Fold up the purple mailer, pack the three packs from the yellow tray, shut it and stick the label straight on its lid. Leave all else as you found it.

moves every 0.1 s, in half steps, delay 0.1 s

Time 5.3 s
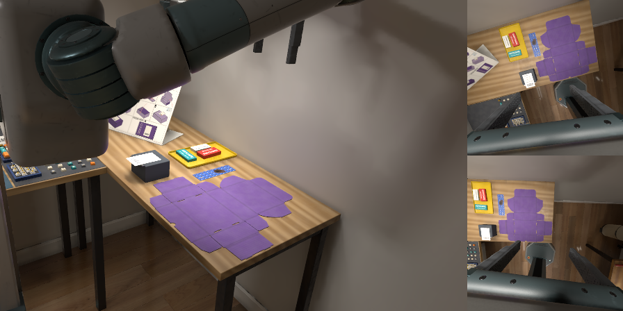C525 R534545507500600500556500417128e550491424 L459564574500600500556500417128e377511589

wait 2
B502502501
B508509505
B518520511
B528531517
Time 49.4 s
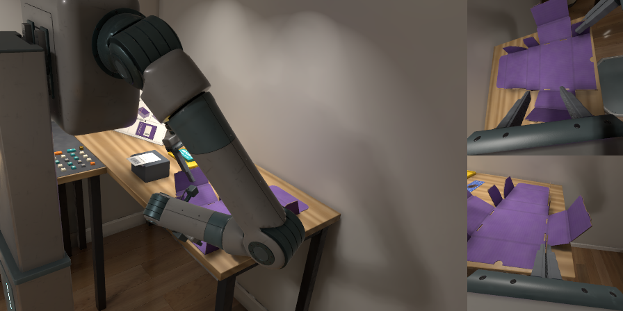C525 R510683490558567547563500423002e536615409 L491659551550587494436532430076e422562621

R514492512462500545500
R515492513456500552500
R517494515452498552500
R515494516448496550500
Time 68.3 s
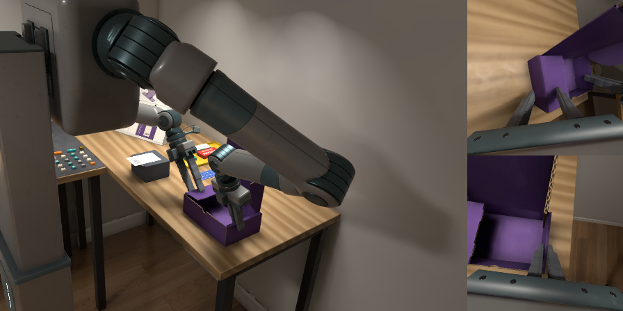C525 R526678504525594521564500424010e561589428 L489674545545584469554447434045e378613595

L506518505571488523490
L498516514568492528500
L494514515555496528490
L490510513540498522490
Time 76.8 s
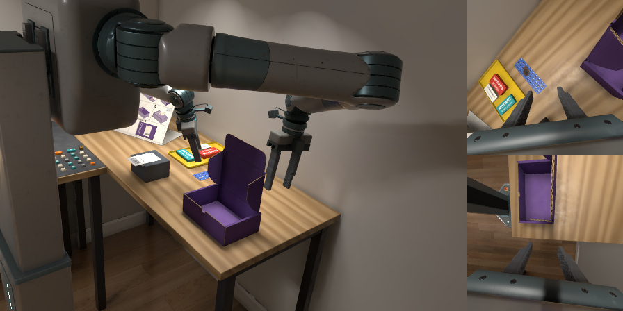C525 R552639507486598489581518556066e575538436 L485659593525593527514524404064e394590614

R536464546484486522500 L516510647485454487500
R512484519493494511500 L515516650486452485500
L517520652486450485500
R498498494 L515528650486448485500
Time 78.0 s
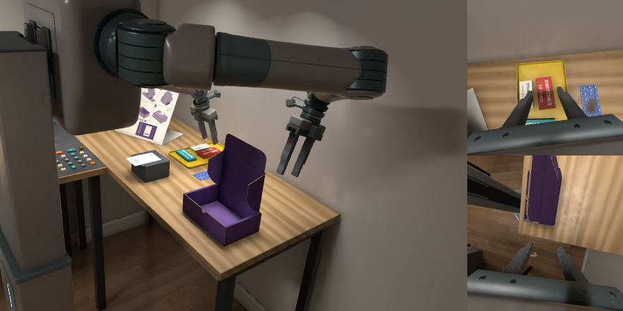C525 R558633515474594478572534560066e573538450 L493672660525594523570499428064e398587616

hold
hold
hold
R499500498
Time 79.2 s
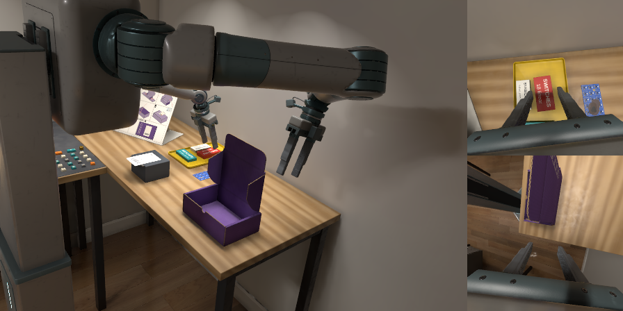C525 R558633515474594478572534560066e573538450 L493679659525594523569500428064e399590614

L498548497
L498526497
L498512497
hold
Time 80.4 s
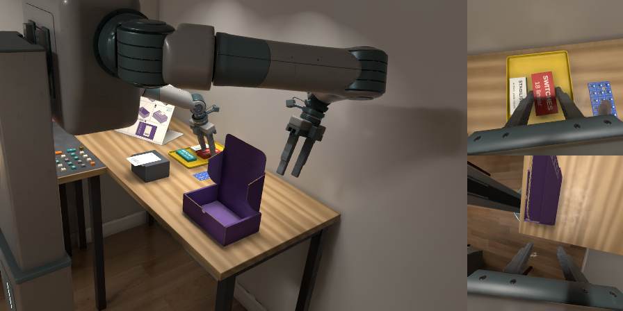C525 R558633515474594478572534560066e573538450 L492688659525594523569500427055e402595611

L499498498500500500497
hold
hold
hold
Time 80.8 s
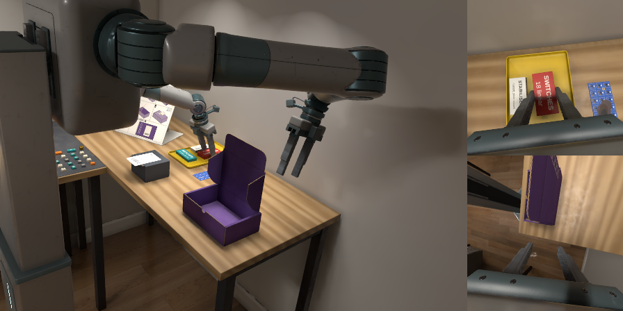C525 R558633515474594478572534560066e573538450 L493688659525594523569500427053e402595611

L499486496
L501466494
L504438482
L505414464e477468523
L504418456e479470522
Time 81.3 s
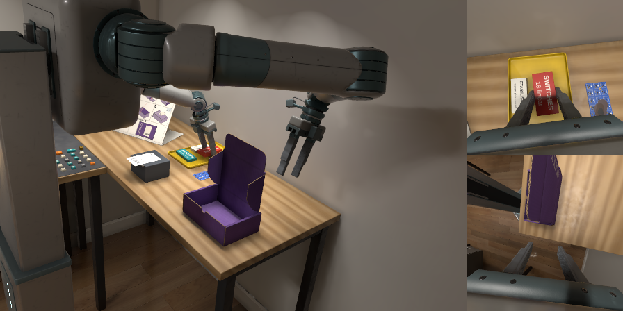C525 R558634515474594478572534560066e573538450 L493684658525594524569500427053e401593612

L501446469
hold
hold
hold
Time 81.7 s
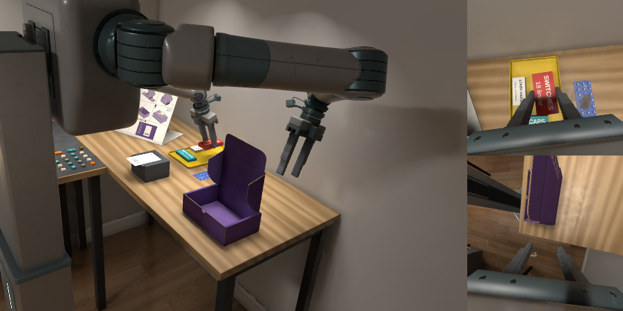C525 R558633515474594478572534560066e573538450 L493674653525594524569500427053e397589615

hold
hold
hold
L498496497
R498498497 L498494497
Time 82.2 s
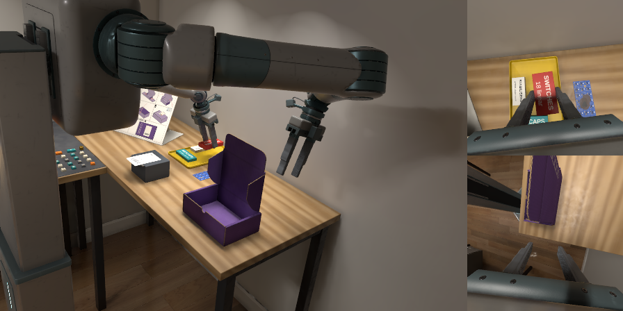C525 R558633515474594478572534560066e573538450 L494674653525594523569500427053e397589615

hold
L499496498
hold
hold
L478488449
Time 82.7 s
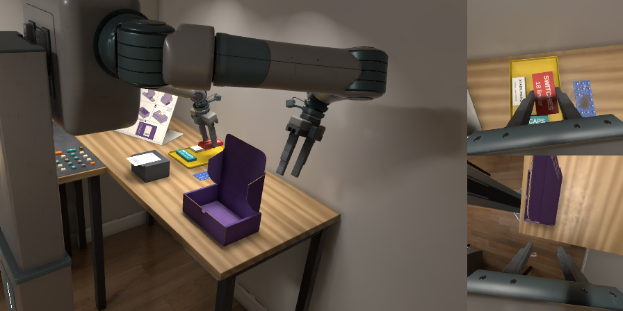C525 R558633515474594478572534560066e573538450 L493674653525594523569500427053e397589615

L456480400
L438474361
L433472352500502500500
R498496497 L432472347e437504493
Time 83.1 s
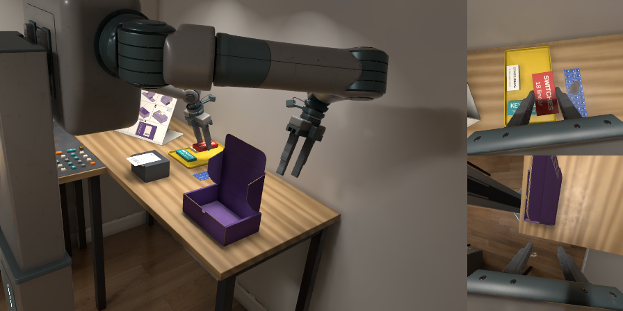C525 R558633515474594478572534560066e573538450 L487671637525594524569500427053e388590615

L435474348500504500500e445504492
L439476347e459510489
L444478343
L453478342498502501500
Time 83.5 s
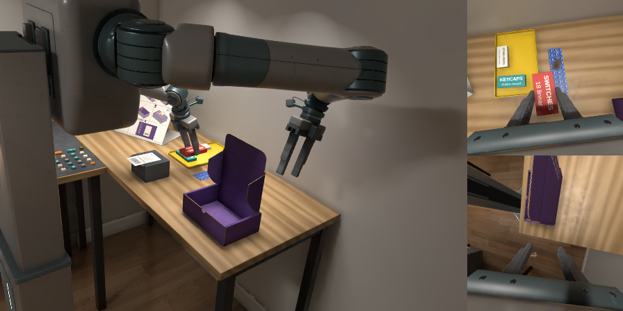C525 R558633515474594478572534560066e573538450 L476667612526594524567500426053e377590613

L462478340
L474482336498502501500
L485486334
L502490336500502500500e574574448
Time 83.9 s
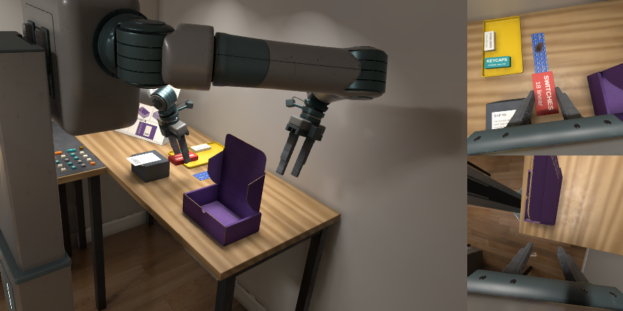C525 R558633515474594478572534560066e573538450 L470663584526594523567500426053e376597609

L518492337500502500500e593578438
L531496341500502500500e609580425
L541498341e618580411
L552498346498502501500e624574402
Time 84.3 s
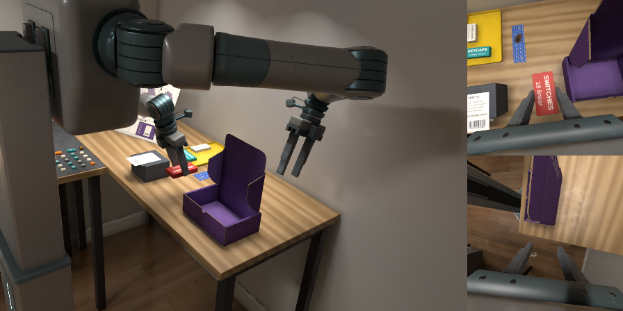C525 R558633515474594478572534560066e573538450 L473663557526594523566500425053e390611598

L563498350498504501500e627564393
L583496362e632548393
L602494380e634528396
L624488409e634506411
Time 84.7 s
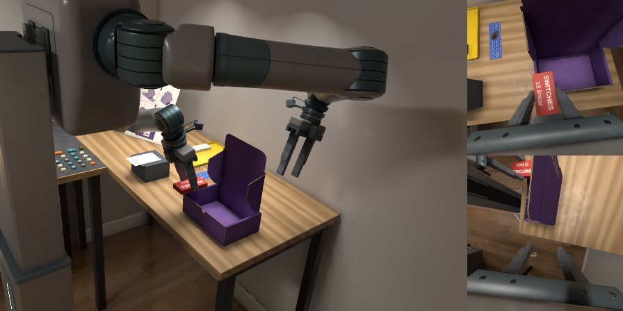C525 R558633514474594478572534560066e573538450 L485662532526594522565500424053e412623581

L637488439e626488430
L635512469e599480451
L618546489e565484467
L578592503e521500478
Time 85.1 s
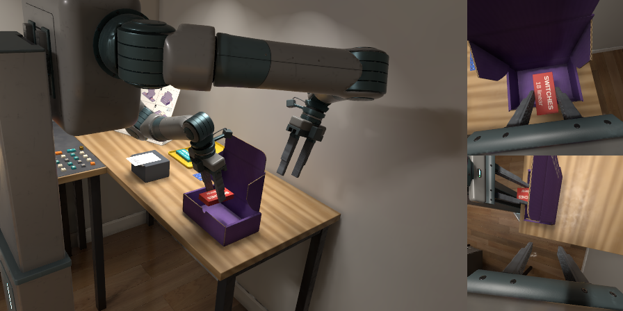C525 R558633514474594478572534560066e573538450 L508663522525594523565501424053e434622567

L540622509e488514484
L512622509e473520488
L499598506e474518490
L495564504e481512495
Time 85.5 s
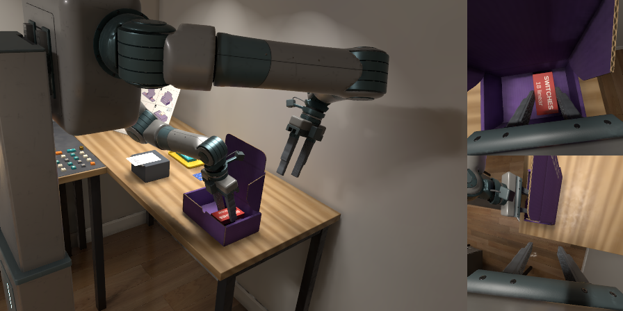C525 R558633514474594478572534560066e573538450 L517682522525594522565501424053e436624563

L495538504e489506499
hold
L496506501500500497511
L496506501
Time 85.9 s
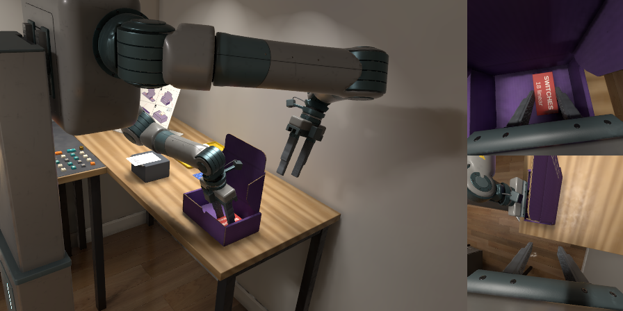C525 R558633514474594478572534560066e573538450 L516688523526594522565500424053e433625562

L497504502500500500500
hold
L497488500
L491444495
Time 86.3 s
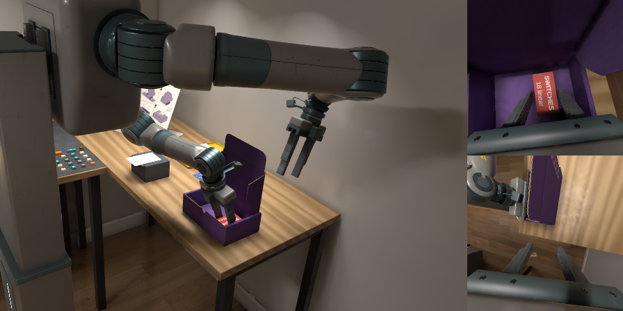C525 R558633514474594478572534560066e573538450 L516689523526594522565500424065e433625562

L483396491e518484517
L457368490e510484525
L429374500e493488533
L405406534e458492553
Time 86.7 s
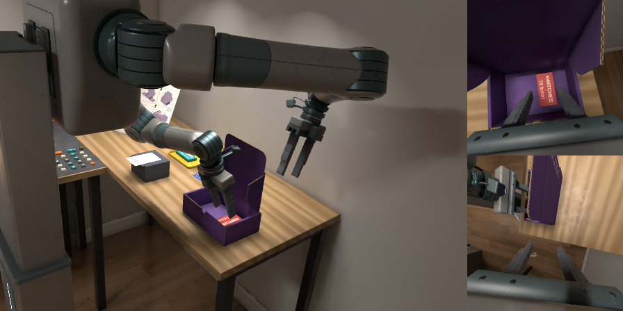C525 R558633514474594478572534560066e573538450 L512672521526594522565500424065e434624564

L394440575501502502497e425488583
L396468611502522503496e398468623
L405484632501544504500e380440652
L416490643502560506500e368412663
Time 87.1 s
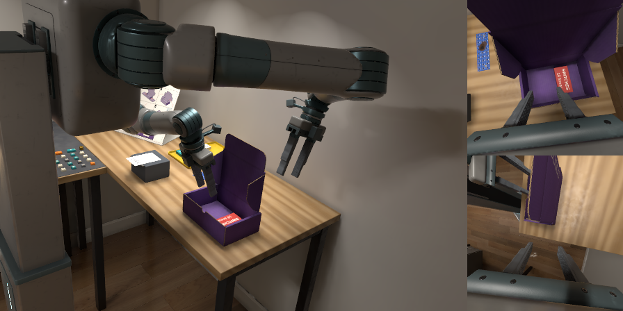C525 R558633514474594478572534560066e573538450 L496662534527594521559500419061e424622576

L423494646501566507500
L429496646501570507500
L432496647501570507500
L436498646499570506500
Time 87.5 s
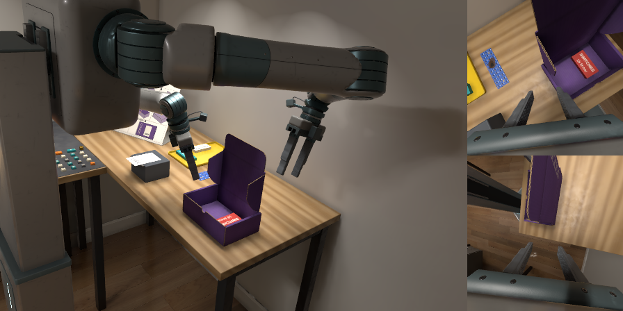C525 R558633515474594478572534560066e573538450 L483662559530595510523503403061e400605603

L440500648499568506500
L445502651501568504500
L451504652501568504500
L457508653502568506500
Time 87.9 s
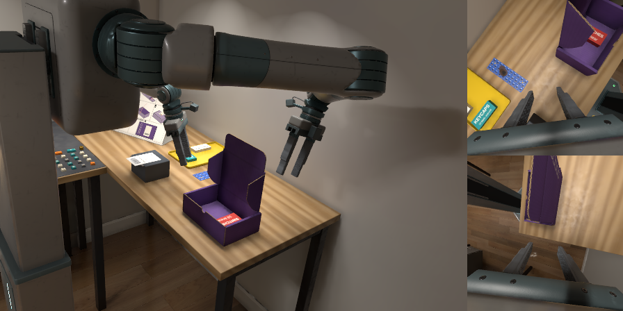C525 R558633515474594478572534560066e573538450 L473662584528596498483503402061e379584617

L464510649502568506500
L473514648502568506500
L480518647501566504500
L490524650501564504500e547486512
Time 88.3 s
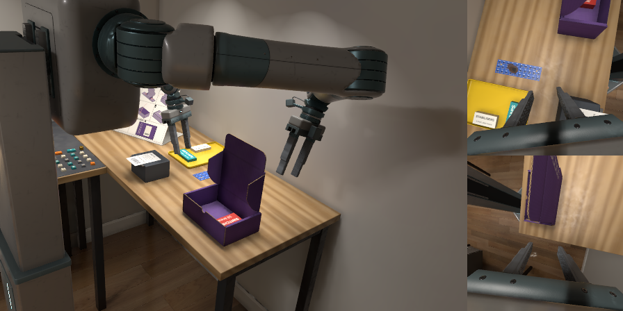C525 R558633515474594478572534560066e573538450 L467665611521597488446501416061e372572621

L497528652501560504500
L503530654502544503500
L502530650
L502522610
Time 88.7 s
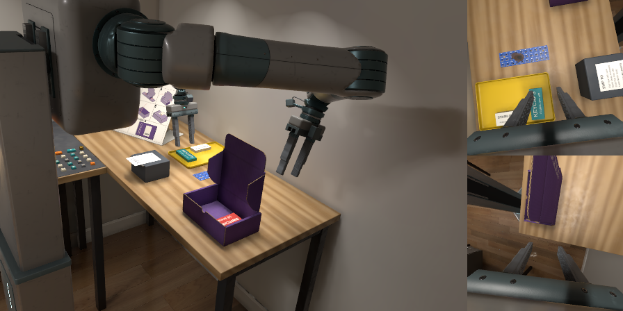C525 R558633515474594478572534560066e573538450 L467670637514597482422500437061e381571623

L500510558
L499502518
hold
hold
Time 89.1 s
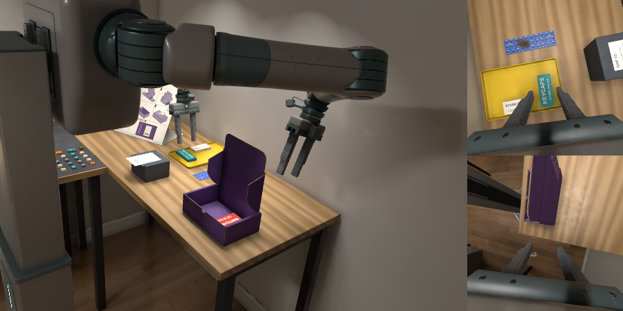C525 R558633515474594478572534560066e573538450 L467672649514597482421500438061e388573622

hold
hold
hold
R500500497 L500500497
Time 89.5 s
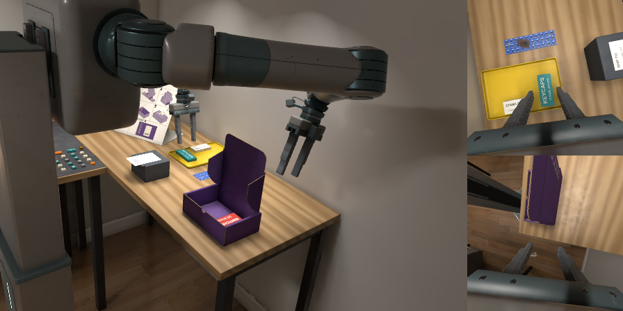C525 R558633515474594478572534560066e573538450 L467672649514597482421500438061e388573622

R500500497
hold
L500498497
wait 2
L496534498498500497500
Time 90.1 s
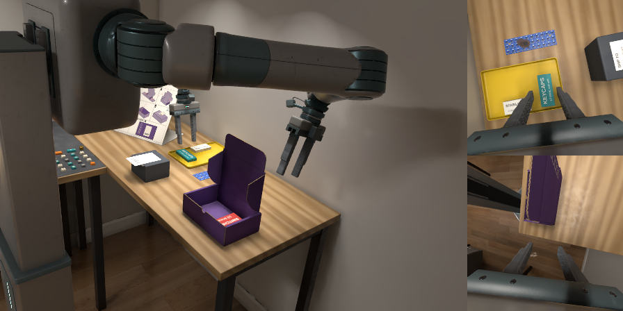C525 R558633515474594478572534560066e573538450 L467673649514597483421500438061e388573622

L493568498494500495500
L493584498
L496572498
L496550498
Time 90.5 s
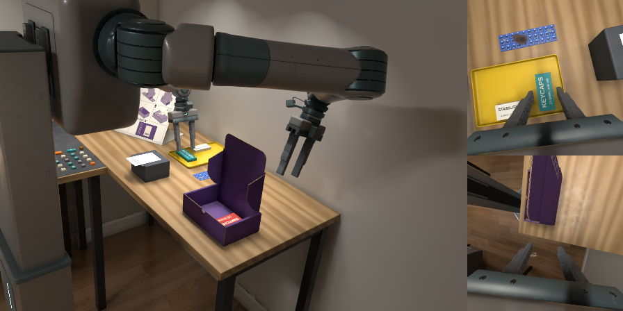C525 R558633515474594478572534560066e573538450 L466683649516597479421500438061e391579620

L498528497
L499510498
hold
hold
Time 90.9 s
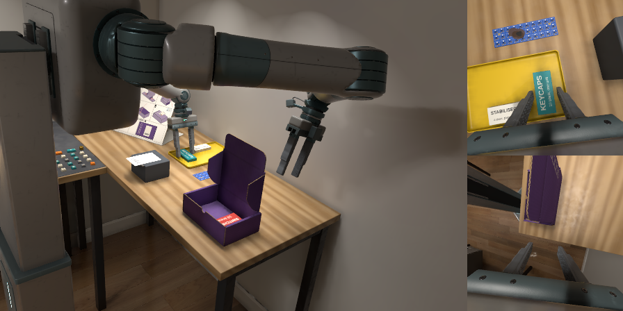C525 R558633515474594478572534560066e573538450 L466688649516597479421500438061e394583618

hold
L500498497500498500497
hold
L499498496500500500497
hold
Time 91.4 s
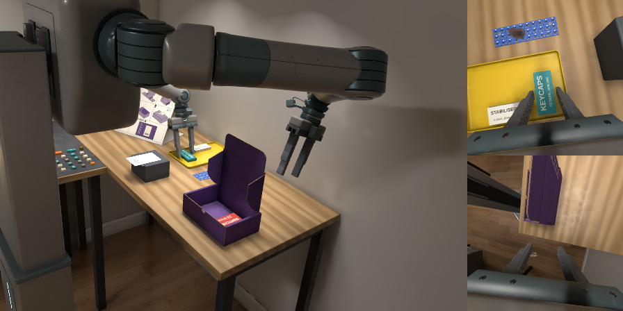C525 R558633515474594478572534560066e573538450 L466689649516597480422500438058e394583618

L499496498500500500497
L499496498
L499496498500500500497
hold
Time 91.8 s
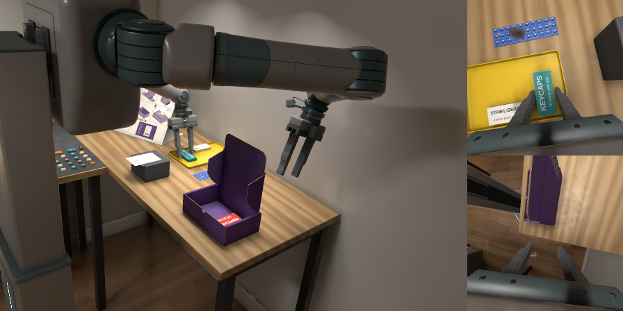C525 R558633515474594478572534560066e573538450 L466689649516597479422500438052e394583618

L499498498502500499497
hold
L498498497500500500497
hold
